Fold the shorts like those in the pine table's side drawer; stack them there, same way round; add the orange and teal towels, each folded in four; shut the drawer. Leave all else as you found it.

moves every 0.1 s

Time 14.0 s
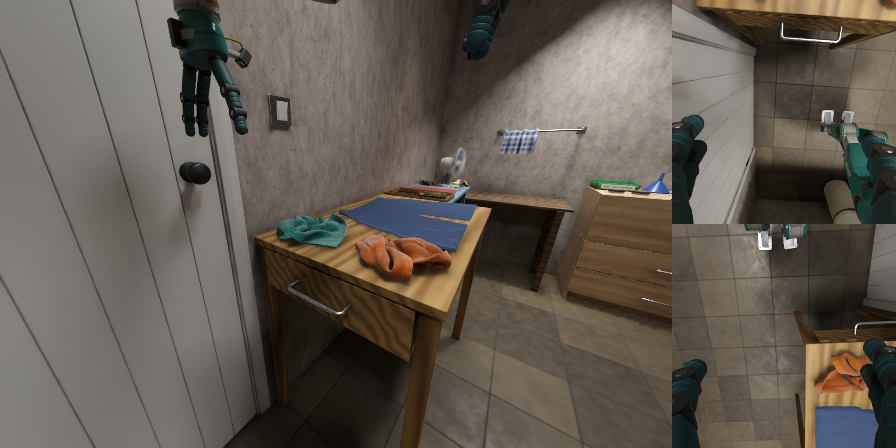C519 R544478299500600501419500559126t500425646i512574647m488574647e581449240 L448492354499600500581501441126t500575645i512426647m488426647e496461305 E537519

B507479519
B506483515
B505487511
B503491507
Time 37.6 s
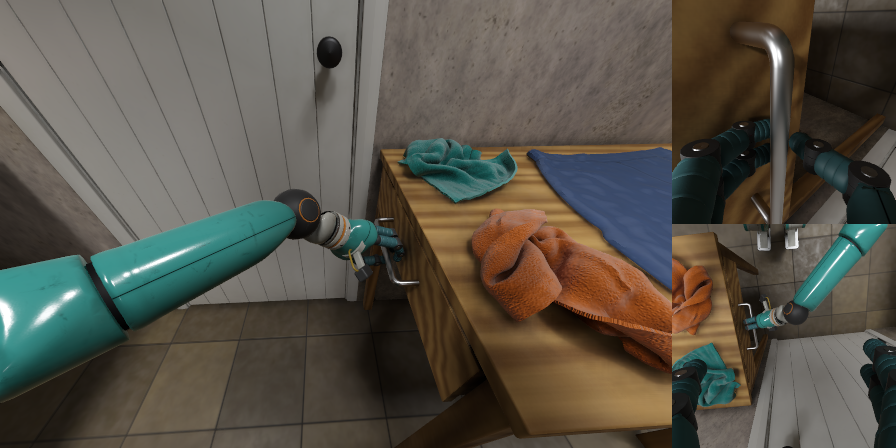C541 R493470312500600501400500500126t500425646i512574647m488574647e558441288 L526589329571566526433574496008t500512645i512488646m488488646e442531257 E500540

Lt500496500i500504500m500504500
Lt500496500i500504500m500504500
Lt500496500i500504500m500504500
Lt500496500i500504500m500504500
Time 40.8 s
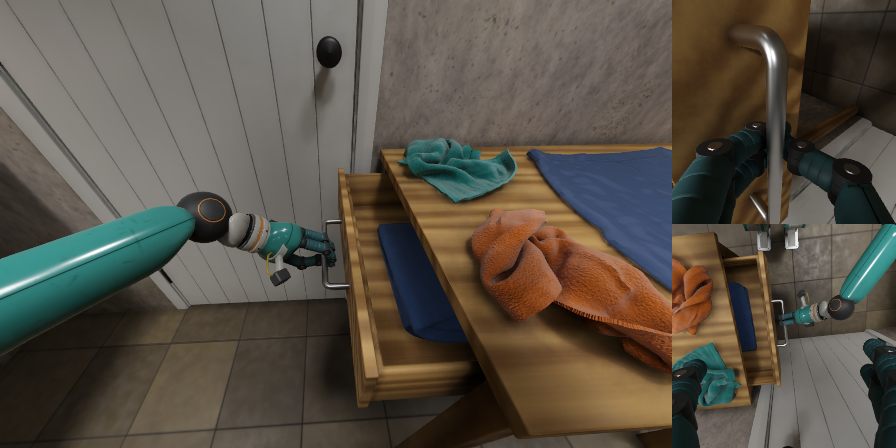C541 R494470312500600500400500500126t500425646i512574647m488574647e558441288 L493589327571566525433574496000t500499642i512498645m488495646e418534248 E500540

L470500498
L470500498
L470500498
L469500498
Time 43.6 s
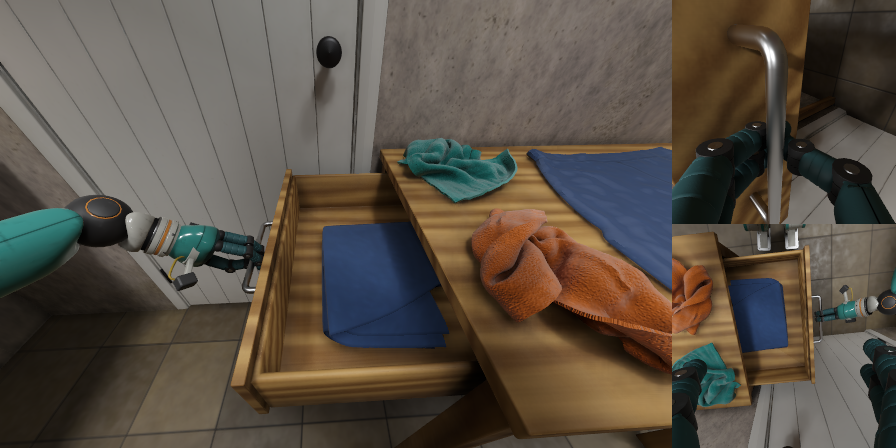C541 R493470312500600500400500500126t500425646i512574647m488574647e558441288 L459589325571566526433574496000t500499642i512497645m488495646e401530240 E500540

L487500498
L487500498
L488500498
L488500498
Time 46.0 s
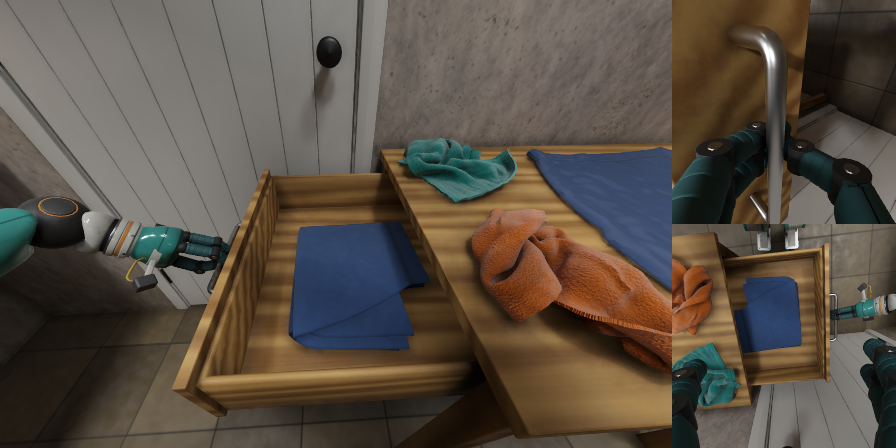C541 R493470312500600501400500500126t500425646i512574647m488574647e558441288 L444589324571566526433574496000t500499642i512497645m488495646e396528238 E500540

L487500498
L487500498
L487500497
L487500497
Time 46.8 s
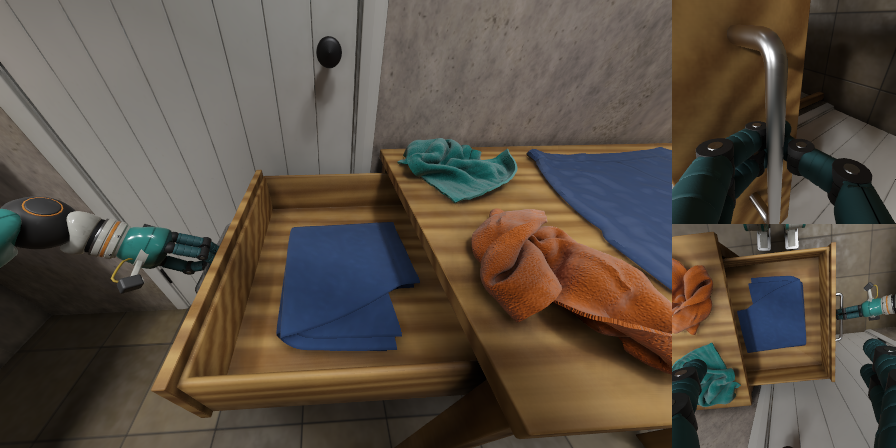C541 R493470312500600501400500500126t500425646i512574647m488574647e558441288 L439589324571566526433574496000t500499642i512497645m488495646e395527238 E500540

L487500497
L487500497
L487500498
L487500498
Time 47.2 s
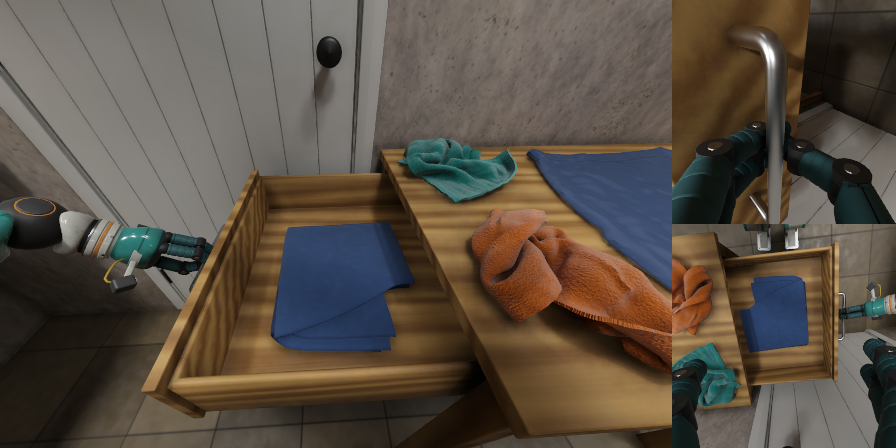C541 R493470312500600501400500500126t500425646i512574647m488574647e558441288 L437589324571565526433574496000t500499642i512497645m488495646e394527238 E500540

L487500497
L487500497
L487500498
L487500498
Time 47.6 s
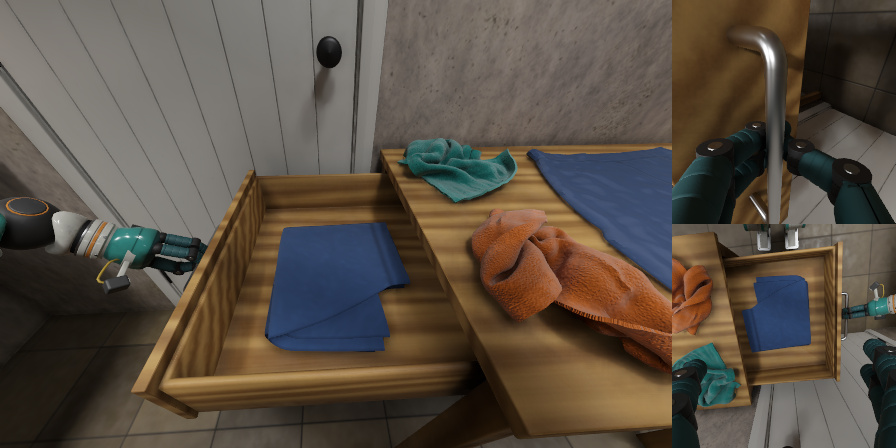C541 R493470312500600501400500500126t500425646i512574647m488574647e558441288 L434589323571566525433574496000t500499642i512497645m488495646e394526238 E500540

L487500498
L487500497
L487500497
L487500498
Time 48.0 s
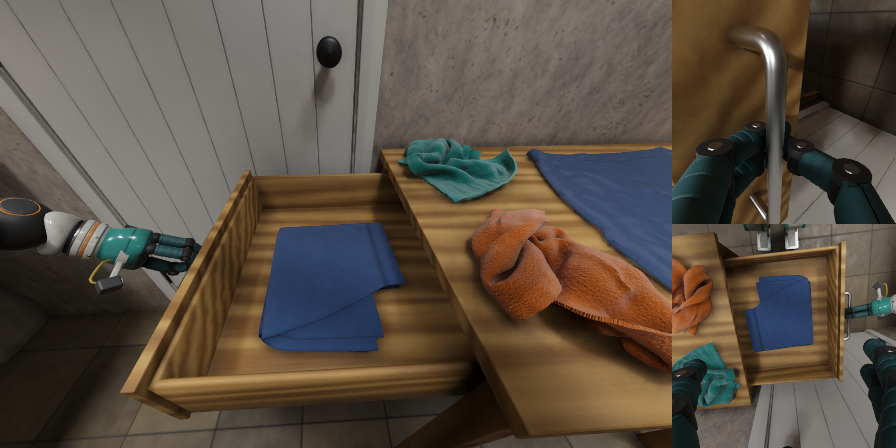C541 R493470312500600501400500500126t500425646i512574647m488574647e558441288 L432589323571565526433574496000t500499642i512497645m488495646e393526238 E500540

L488500498
L488500497
L487500497
L487500497
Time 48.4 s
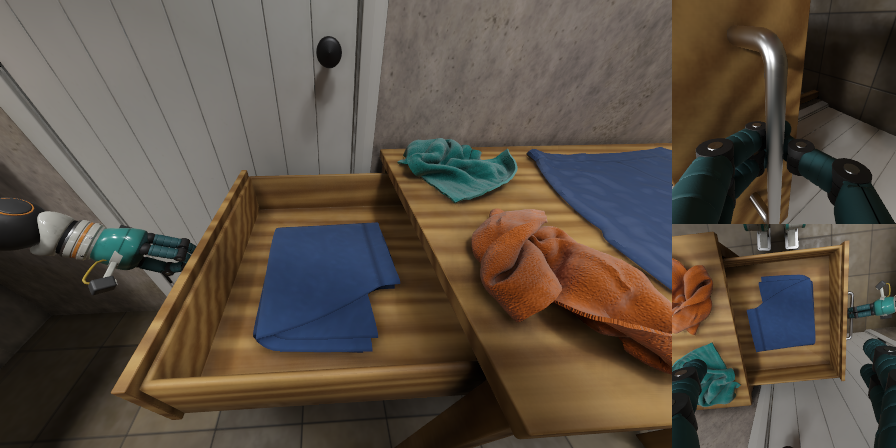C541 R493470312500600501400500500126t500425646i512574647m488574647e558441288 L430589323571565526433574496000t500499642i512497645m488495646e393525238 E500540

L487500498
L487500498
L486500497
L487500497
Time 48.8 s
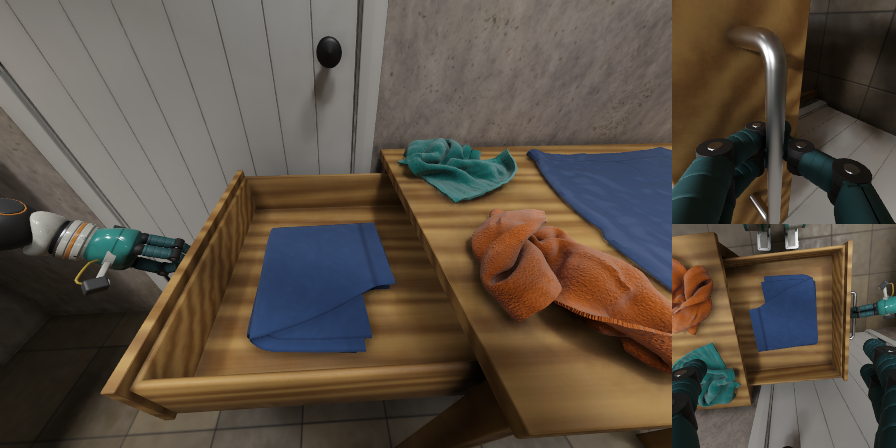C541 R493470312500600501400500500126t500425646i512574647m488574647e558441288 L427589323571566526433574496000t500499642i512497645m488495646e392525238 E500540

L487500497
L487500498
L487500498
L487500497
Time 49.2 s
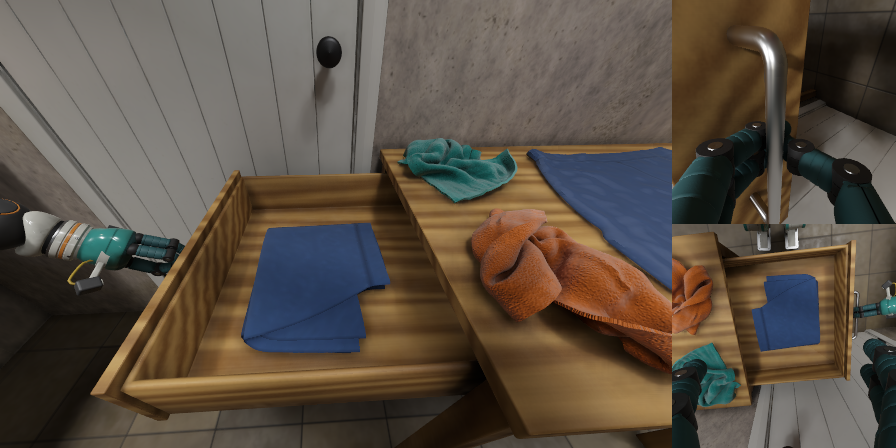C541 R493470312500600501400500500126t500425646i512574647m488574647e558441288 L424589323571565526433574496000t500499642i512497645m488495646e392524239 E500540

L487500497
L487500497
L487500497499500500500
L487500497
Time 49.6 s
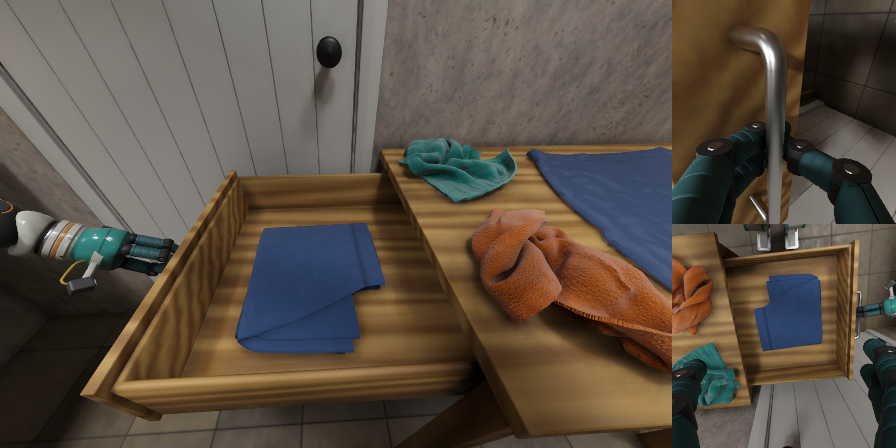C541 R493470312500600501400500500126t500425646i512574647m488574647e558441288 L422589322571566525433574496000t500499642i512497645m488495646e391524239 E500540

L487500497
L487500497500499500500
L487500497
L487500497
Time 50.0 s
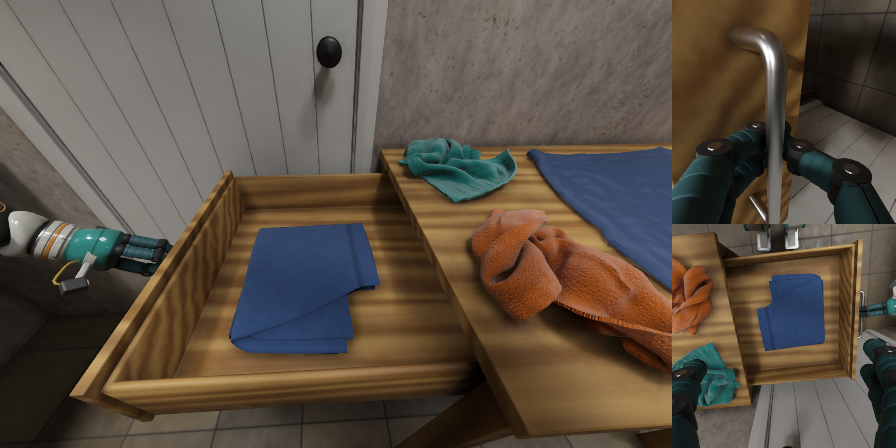C541 R493470312500600501400500500126t500425646i512574647m488574647e558441288 L419589322571565525433574496000t500499642i512497645m488495646e391523240 E500540

L488500497
L490500498
hold
hold
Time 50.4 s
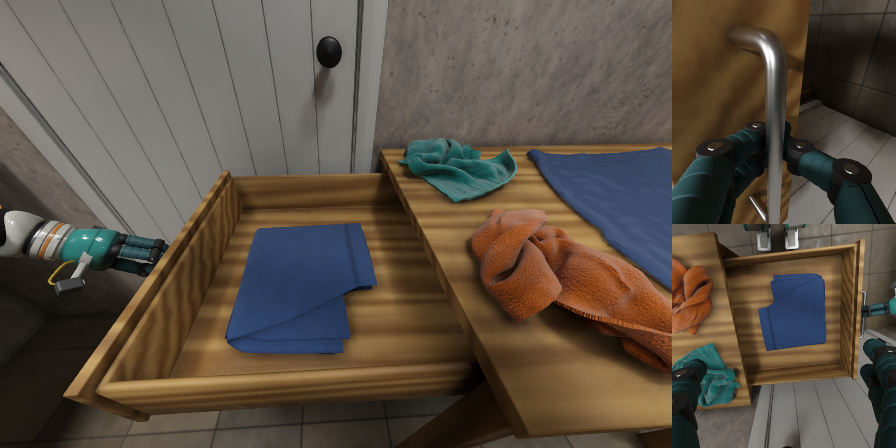C541 R493470312500600501400500500126t500425646i512574647m488574647e558441288 L418589322571565525433574496000t500499642i512497645m488495646e391523240 E500540

L496500498t500484490i500515492m500518491
L497500498t500493496i500507497m500508497
L497500498t500501500i500499500m500499500
Lt500502500i500498500m500498500
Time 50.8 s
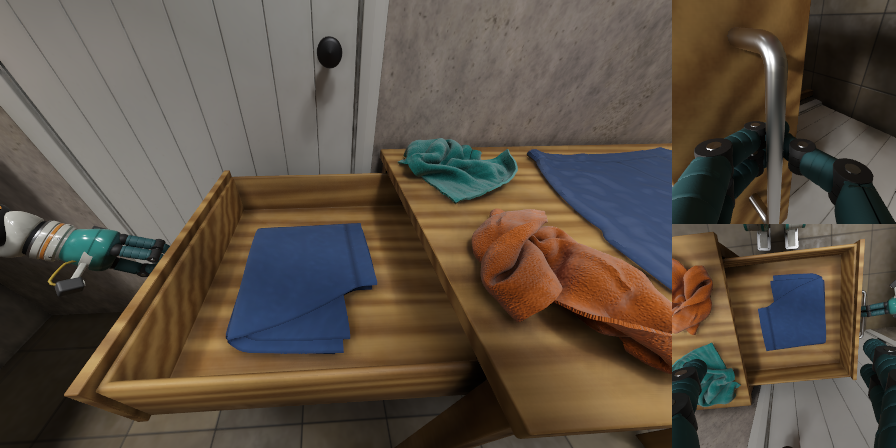C541 R493470312500600501400500500126t500425646i512574647m488574647e558441288 L418589322571566525433574496000t500501643i512495646m488493647e391523240 E500540

Lt500502499i500498499m500497499
Lt500503499i500497499m500498499
Lt500512501i500490500m500491499
Lt500520503i500483502m500483499
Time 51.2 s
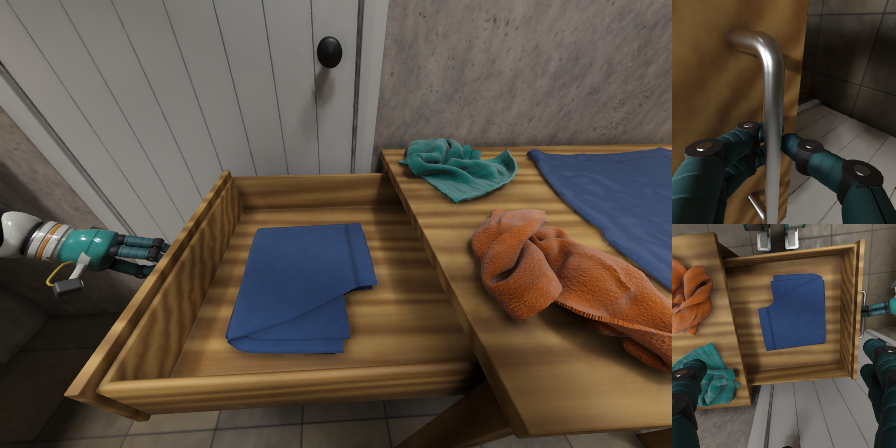C541 R493470312500600501400500500126t500425646i512574647m488574647e558441288 L418589322571566525433574495004t500508643i512489645m488486647e391523240 E500540

Lt500519503m500482499
Li500490501m500491500
Lm500499500
Lt500503500
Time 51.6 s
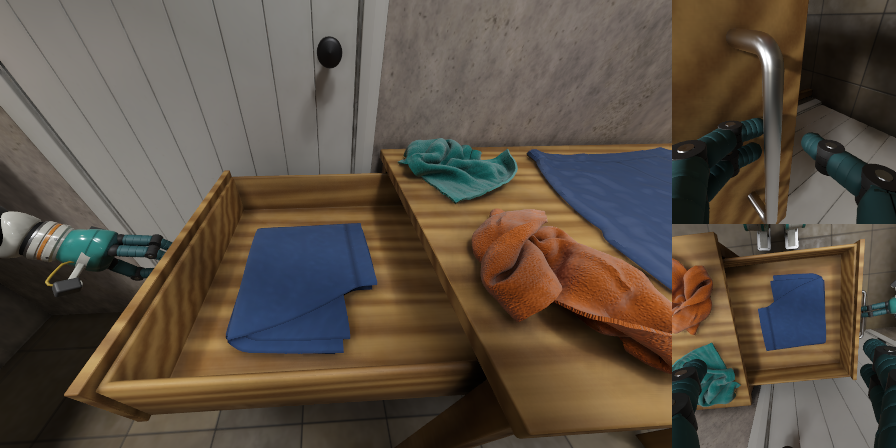C541 R493470312500600501400500500126t500425646i512574647m488574647e558441288 L417589322571566525433574495031t500523645i512477647m488474646e391523240 E500540

L499499499t500505500i500495500m500499500
R503501501501504501500 L494494498t500513500i500487500m500489500
R507502502501508501500e512496499 L486488495t500514500i500486500m500487500
R511502503502512502500e519492497 L478481492t500510500i500490500
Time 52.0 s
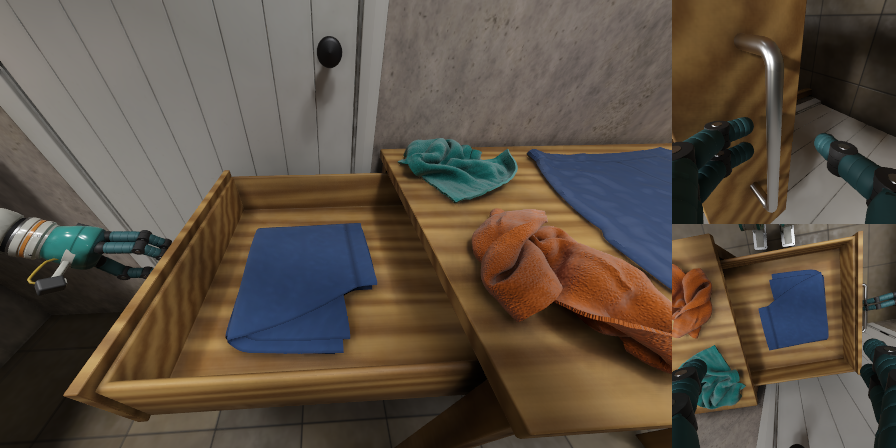C541 R495470313499600502400499508126t500425646i512574647m488574647e561441288 L414585320571566525433574495055t500536645i512465647m488465646e388522238 E500540

R513502503503516503500e523490496 L474476490
R515503503503517503500e524489494 L476475492498496499500
R515505504503517503500e524489493 L483481492495492497500
R515503504503518503500e522489493 L491484495494489496500
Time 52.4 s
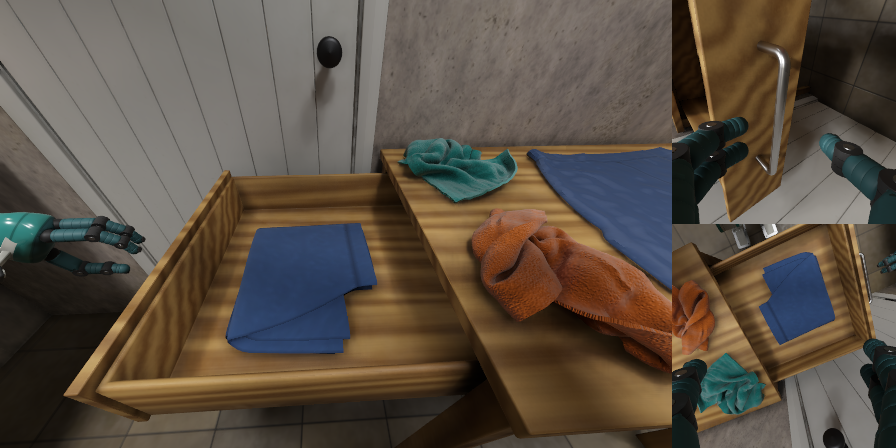C541 R502472315495600508406493532126t500425646i512574647m488574647e571436286 L405576317571565528436576487060t500539645i512462647m488462646e381518232 E500540

R515503504503518503500e520494494 L497488495492486496500
R515503505503517503500e519498495 L500489496491485495500
R515503505504517503500 L500489497491485495500
R515505505503518503500 L500490496491485495500
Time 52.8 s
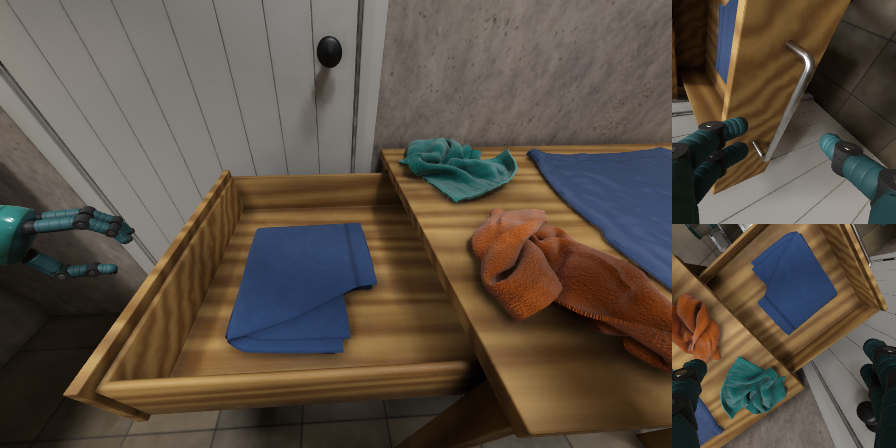C541 R508473317494599514418487555126t500425646i512574647m488574647e579434284 L404571316568565535446576464060t500539645i512462647m488462646e378516225 E500540

R515503504503518503500 L501488497492485495500
R515503503503517503500 L501489496492485496500
R515503504503517503500 L500489496491485496500
R514504504503518503500 L500489496491485495500
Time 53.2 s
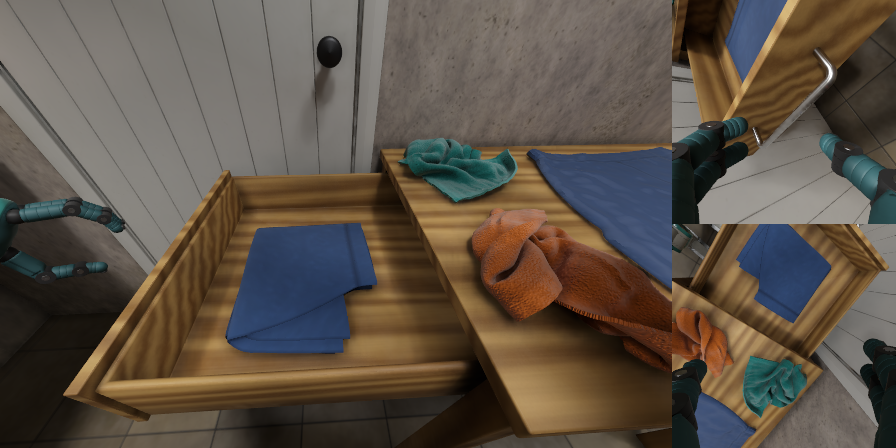C541 R514474319493598520436480574126t500425646i512574647m488574647e586435282 L404566314563565542462573444060t500539645i512462647m488462646e374514218 E500540

R514504504503518503500 L500489497492485495500
R515504504504517503500 L501490497492485495500
R515503504504517503500 L501489496491485495500
R515503504503517503500 L501489496491484495500e490486490
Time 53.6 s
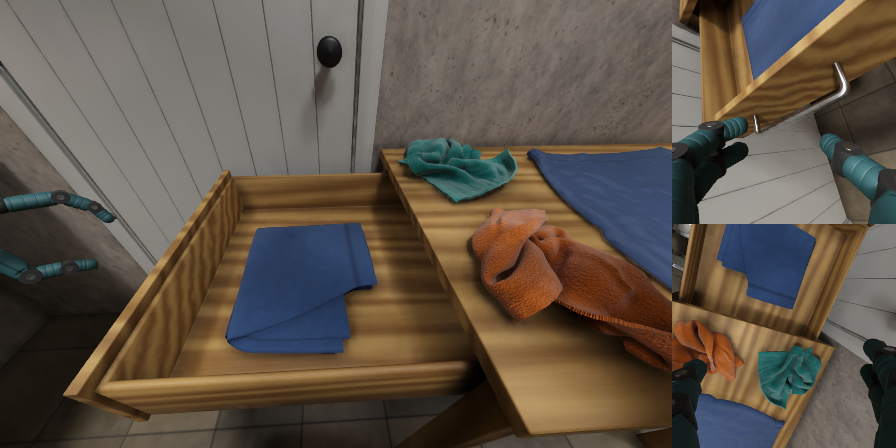C541 R521476321495596527458473587126t500425646i512574647m488574647e592436279 L404561313558566547482567428060t500539645i512462647m488462646e371511212 E500540

R515503504503518503500 L500489497491484496500
R515504504503518503500e511498493 L500489496491485496500
R515503504502517505500 L500488497491485495500
R515502503502516507500 L500489497491485495500
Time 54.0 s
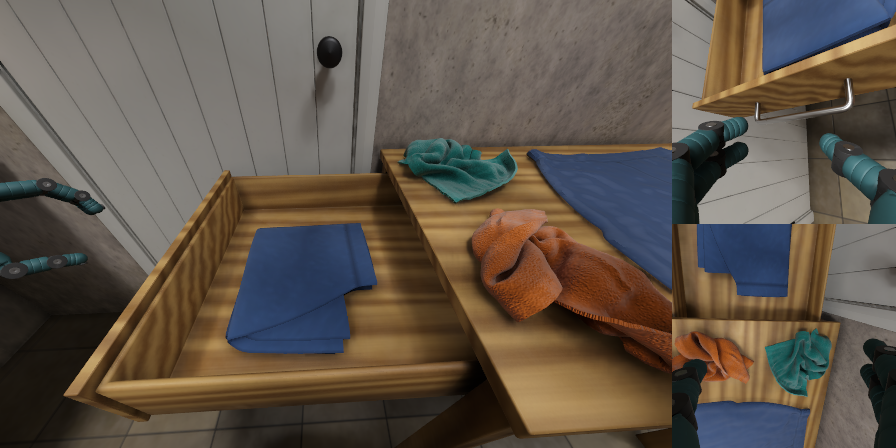C541 R527477323496595532484468593126t500425646i512574647m488574647e597436277 L404556312551569551504557418060t500539645i512462647m488462646e367504209 E500540

R516503503502516507500 L501490496491485495500
R516501503502516508500e516508493 L501489496492485495500
R516501502502516508500 L500489497492485496500
R516503502501516508500 L500489497491485496500
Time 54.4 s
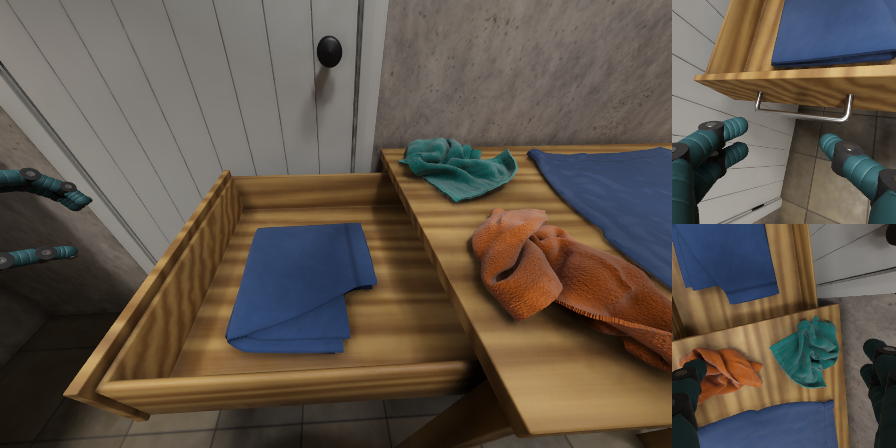C541 R534478324494593535511465593126t500425646i512574647m488574647e604438273 L404552310544573553526546415060t500539645i512462647m488462646e364498207 E500540

R516501502502516508500 L501488497491484495500
R516502502502516508500 L502488497491484495500
R516502502502516508500 L503486498492485495500
R516502503501516508500 L506483499494484495500
